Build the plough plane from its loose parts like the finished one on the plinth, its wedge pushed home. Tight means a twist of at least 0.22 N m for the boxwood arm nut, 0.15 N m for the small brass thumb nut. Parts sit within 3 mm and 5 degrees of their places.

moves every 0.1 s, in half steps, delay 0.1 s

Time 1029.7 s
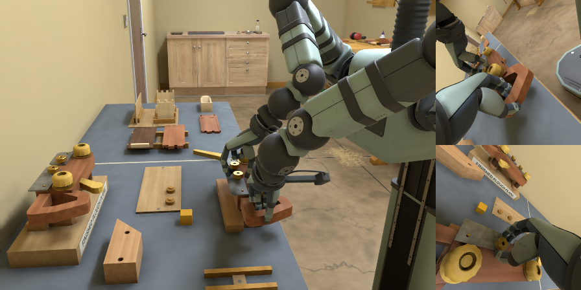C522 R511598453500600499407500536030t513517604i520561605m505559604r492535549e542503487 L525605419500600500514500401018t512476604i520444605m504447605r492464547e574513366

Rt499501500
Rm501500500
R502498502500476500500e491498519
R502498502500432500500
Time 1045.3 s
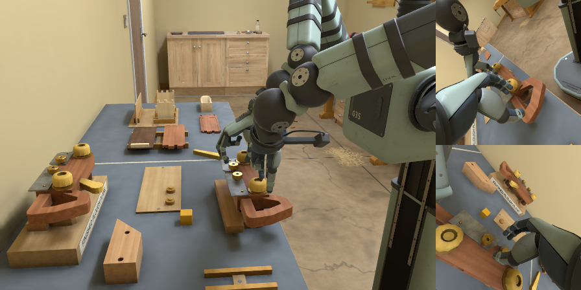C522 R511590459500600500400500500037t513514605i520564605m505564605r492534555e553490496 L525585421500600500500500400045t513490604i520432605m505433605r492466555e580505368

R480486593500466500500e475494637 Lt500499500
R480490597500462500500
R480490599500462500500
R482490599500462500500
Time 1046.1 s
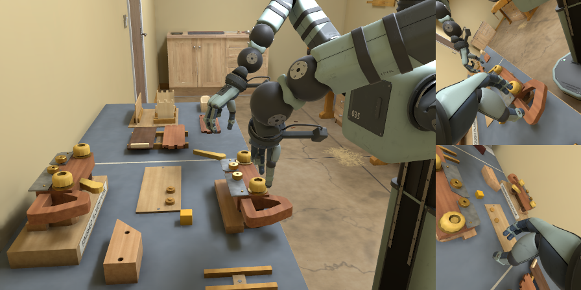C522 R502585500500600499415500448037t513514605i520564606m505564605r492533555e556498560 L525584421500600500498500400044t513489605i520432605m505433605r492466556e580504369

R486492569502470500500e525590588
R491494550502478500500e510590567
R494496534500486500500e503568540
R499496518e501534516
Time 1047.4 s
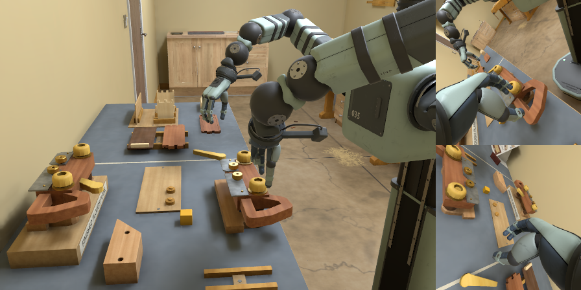C522 R499584515500600500427500431037t513514605i520564606m505564605r492533555e563521581 L525584421500600500498500400044t513489605i520432605m505433605r492466556e580504369

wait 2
Lt500502500i500497501m500498500
Lt500508501i500491502m500493501r500501510
Lt500516500i499484500m500486501r499496529
Lt500518498i498484498m499482500r498468544
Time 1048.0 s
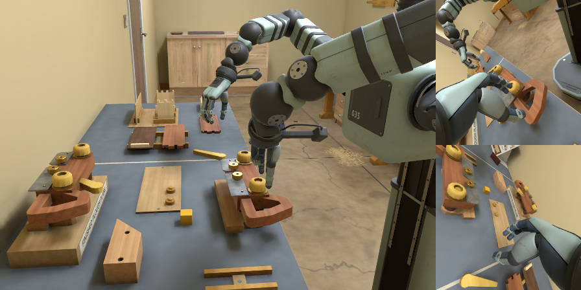C522 R499584515500600500427500431037t513514605i520564606m505564605r492533555e562521581 L525584421500600500498500400054t512494605i520425607m505428606r492468562e580504369

Lt500514498i498488498m499485499r497446535
Lm499491499r499450516
Lr500475501
Lr501489498
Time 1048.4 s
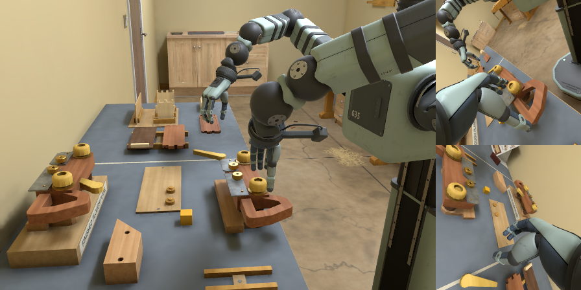C522 R499584515500600500427500431037t513514605i520564606m505564605r492533555e562521581 L525584421500600500498500400081t512510603i518412604m504411605r489416603e580504369

hold
B500500493
Lr500499500 B500500479
B500500462
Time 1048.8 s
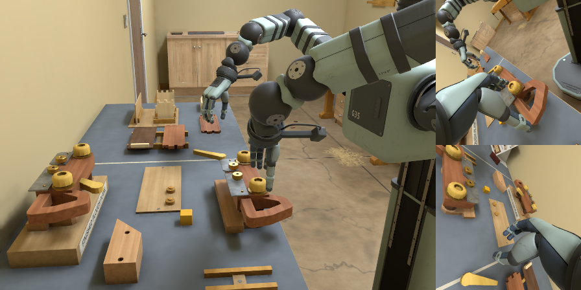C522 R500584516500600500426500432037t513514605i520564606m505564605r492533555e563521582 L524584422500600500496500400081t512511603i518412605m504411605r490410602e579504369

B500500449
B500500439
B500500433
B500500430
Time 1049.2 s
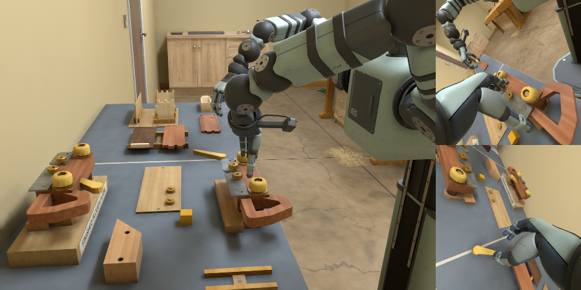C522 R508584535500600500417500445037t513514605i520564606m505564605r492533555e579521589 L517584438500600500480500402081t512511603i518412605m504411605r490410602e565504376

B500500432
B500500438
B500500448
B500500461
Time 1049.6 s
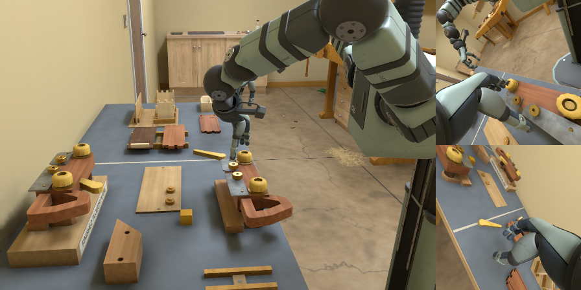C522 R523584556500600499407500462037t513514605i520564606m505564605r492533555e604521594 L513584459500600500462500408081t512511603i518412605m504411605r490410602e547504389

B500500476
hold
hold
hold
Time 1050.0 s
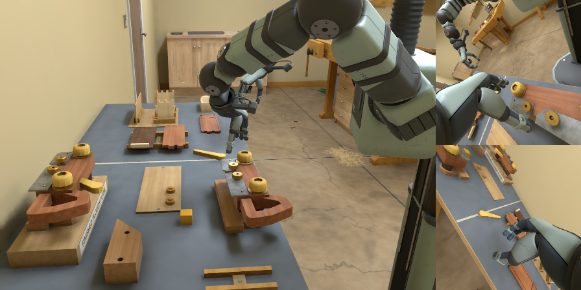C522 R528584562500600499405500468037t513514605i520564606m505564605r492533555e614521595 L513584466500600500456500410081t512511603i518412605m504411605r490410602e541504395

hold
hold
L501502510t500499500i500501500m500501500r500501500
L498504526500502500500t500496501i500504500m500504500r500504500
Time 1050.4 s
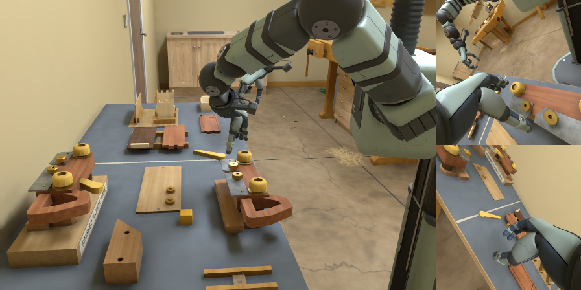C522 R528584561500600500405500468037t513514605i520564606m505564605r492533555e614521595 L512584465500600500456500410081t512511603i518412605m504411605r490410602e541504395

L497510548t500493501i500507500m500508500r500508500
L494514568500504500500t500491501i500507499m500510500r500510500
L493518584500506500500t500489501i500507499m500511500r500510500
L492520594500506502500t500489500i500507499m500511500r500510500
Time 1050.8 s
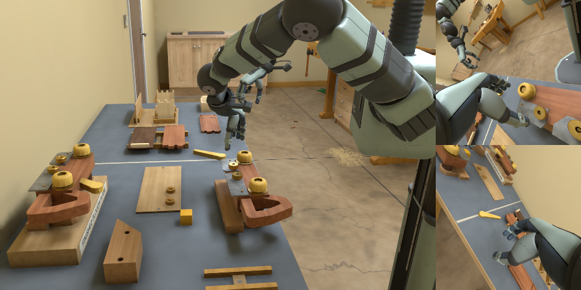C522 R528584561500600500405500468037t513514605i520564606m505564605r492533555e614521595 L511586477500600500454500411068t513502604i517423606m504420605r490419602e536505403

L492522598500504502500t500490500m500505500r500505500
L492524596502504500500t500496500i500505500m500505500r500505500
L492530594502506500500t500499500i500501500m500501500r500504500
L490536592500506502500t500495500i500504500m500503500
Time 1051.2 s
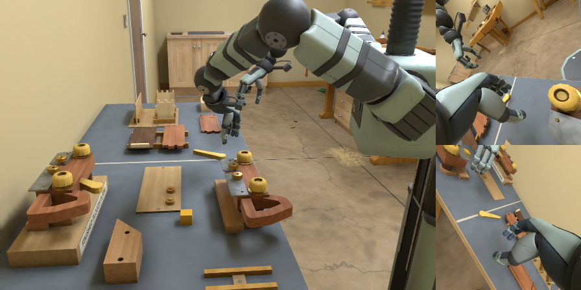C522 R528584561500600500405500468037t513514605i520564606m505564605r492533555e614521595 L509592499501600500451500413051t513493605i517429605m504428605r490427602e529511421

L490540590500506502500t500500499i500501500m500501500r500501500
L493542586t500497500i500503500m500502500r500501500
L495544580502504502500t500501500i500499500
L495542572502504502500
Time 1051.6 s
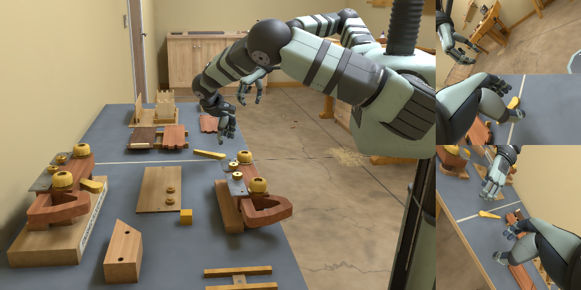C522 R528584561500600499405500468037t513514605i520564606m505564605r492533555e614521595 L508601519500600499448500415047t513490604i517431605m504430605r490430602e526521440

L495536554502504502500
L498528534
L499518516
L502510502500500500500
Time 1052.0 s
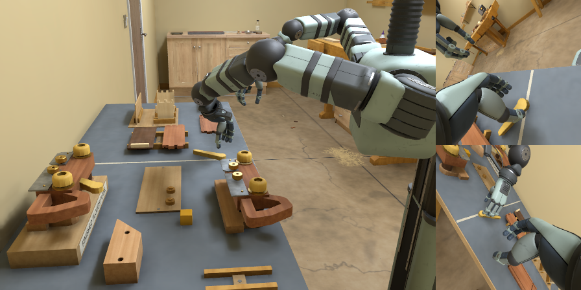C522 R528584561500600499405500468037t513514605i520564606m505564605r492533555e614521595 L507609530500600500445500416048t513491604i517430605m504431605r490430602e527532453

hold
hold
hold
hold
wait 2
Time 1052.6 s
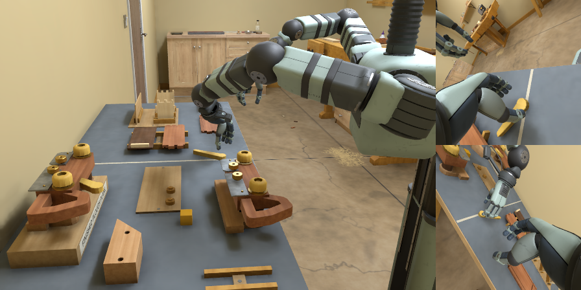C522 R528584561500600499405500468037t513514605i520564606m505564605r492533555e614521595 L507610530500600500446500416048t513491604i517430605m504431605r490430602e527534454

L500498496
hold
L502498496
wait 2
L502506498500502500500
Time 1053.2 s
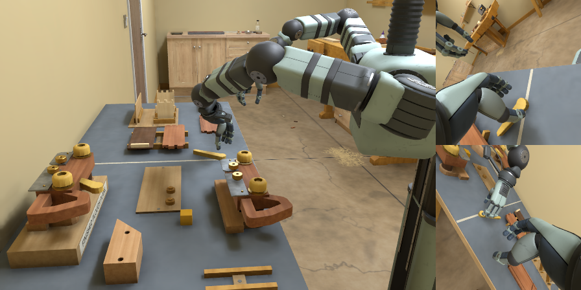C522 R528584561500600499405500468037t513514605i520564606m505564605r492533555e614521595 L506610530500600500446500416048t513491604i517430605m504431605r490430602e527533454

L502516500500506500500
L500528504
L500534504
L500534502
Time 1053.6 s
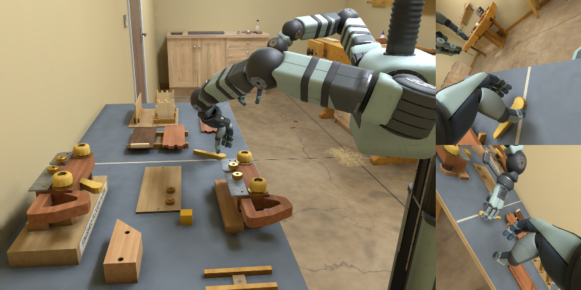C522 R528584561500600500405500468037t513514605i520564606m505564605r492533555e614521595 L506613530500600500443500418048t513491604i517430605m504431605r490430602e527537456

L500530500t500498500i500502500m500502500r499502500
L502522498t500495500i500506500m500505500r499505500
L502512498t500491500i500509500m500508500r500508500
L502506496t500489500i500510500m500510500r500510500
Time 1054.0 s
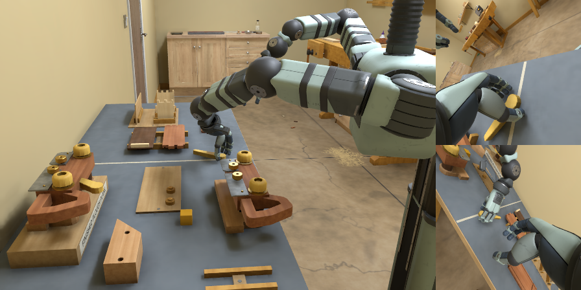C522 R528584561500600499405500468037t513514605i520564606m505564605r492533555e614521595 L506620531500600500443500418042t513488605i517434605m504434605r489433602e527542458

Lt500489500i500511500m500511500r500511500
Lt500495500i500505500m500502500r500505500
L502498498t500495498i500503499m500501499r500505500
L502498498502498500500t501487496i500505498m500504498
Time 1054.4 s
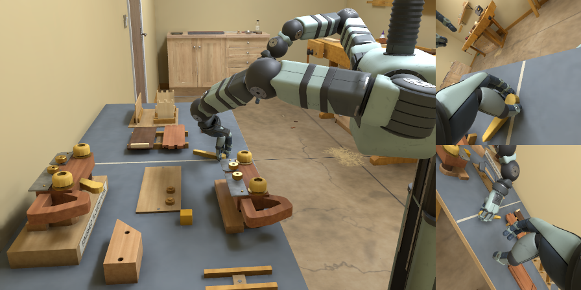C522 R528584561500600500405500468037t513514605i520564606m505564605r492533555e614521595 L506621531500600500443500418024t513479605i517444605m504441606r489444602e527543458

Lt501481494i500509497m500507498
L502498496500498500500t501487496i500507498
Lt500490498i500506499m500508498r500503499
L502498498r501504499
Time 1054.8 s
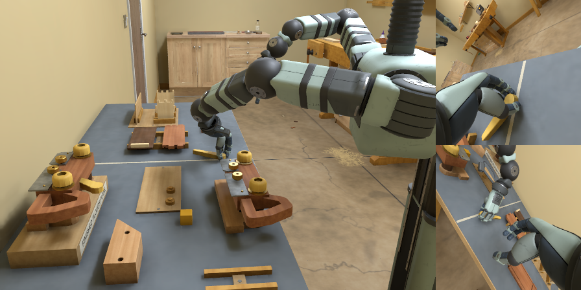C522 R528584561500600499405500468037t513514605i520564606m505564605r492533555e614521595 L506621531500600500445500417019t514475603i518446604m504441605r489446602e527542457

hold
L502496498t499487497i500506499m500508498
L502488496
L502478496
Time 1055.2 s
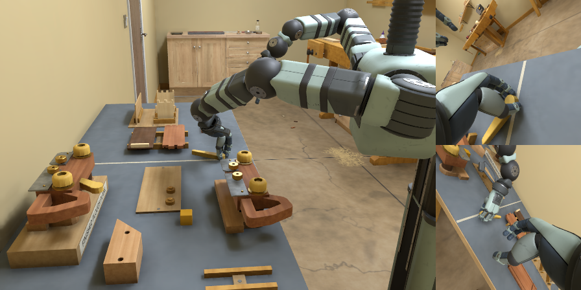C522 R528584561500600499405500468037t513514605i520564606m505564605r492533555e614521595 L506620531500600500445500417016t514475604i518450604m503443605r490448602e527542457

L502460494t499487496m501509497
L505446490
L504438474500502500500t499486496m501510497r500503499
L505440454500506500500t498486495
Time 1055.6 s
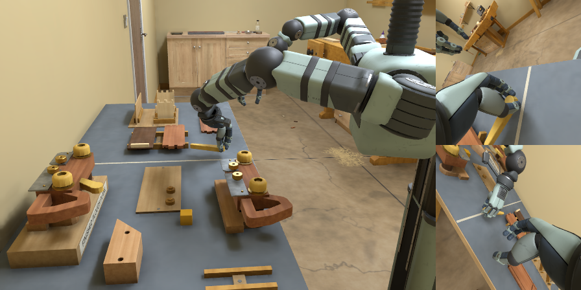C522 R528584561500600499405500468037t513514605i520564606m505564605r492533555e614521595 L506612530500600500444500417015t514475604i518451604m503443606r490447602e527536455

L508446430500508500500t498485495i499503499e492446439
L510452412500508500500
L510454404500510500500t498484495m500511496
L512458401500512498500t499482494i500504499m500512496r500504499
